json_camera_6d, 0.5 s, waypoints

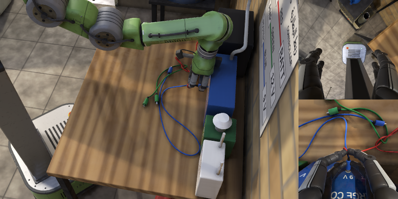R 158 -54 1135, -11 59 80, 12 -79 60, 0, tips 17 -9 145, 18 4 147, -18 11 146, -18 -11 146. L -246 -456 1349, 1 60 80, 56 66 -51, 126, tips 18 74 147, 18 -74 147, -18 -74 147, -18 74 147. Base. Camera 934, -1 -60 -80
{"right": {"position": [0.158, -0.054, 1.135], "rotation": [-0.987, -0.161, -0.015, 0.120, -0.790, 0.601], "gripper": 0.000, "thumb": [0.017, -0.009, 0.145], "index": [0.018, 0.004, 0.147], "middle": [-0.018, 0.011, 0.146], "ring": [-0.018, -0.011, 0.146]}, "left": {"position": [-0.246, -0.456, 1.349], "rotation": [0.832, -0.449, 0.327, 0.555, 0.659, -0.508], "gripper": 0.126, "thumb": [0.018, 0.074, 0.147], "index": [0.018, -0.074, 0.147], "middle": [-0.018, -0.074, 0.147], "ring": [-0.018, 0.074, 0.147]}, "base": [0.000, 0.000, 0.000]}

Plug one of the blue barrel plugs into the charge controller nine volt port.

{"right": {"position": [0.171, -0.053, 1.133], "rotation": [-0.991, -0.128, 0.033, 0.122, -0.791, 0.599], "gripper": 0.000, "thumb": [0.019, 0.016, 0.130], "index": [0.018, -0.034, 0.118], "middle": [-0.018, -0.026, 0.121], "ring": [-0.018, 0.026, 0.121]}, "left": {"position": [-0.246, -0.456, 1.350], "rotation": [0.832, -0.448, 0.328, 0.555, 0.659, -0.508], "gripper": 0.126, "thumb": [0.018, 0.074, 0.147], "index": [0.018, -0.074, 0.147], "middle": [-0.018, -0.074, 0.147], "ring": [-0.018, 0.074, 0.147]}, "base": [0.000, 0.000, 0.000]}
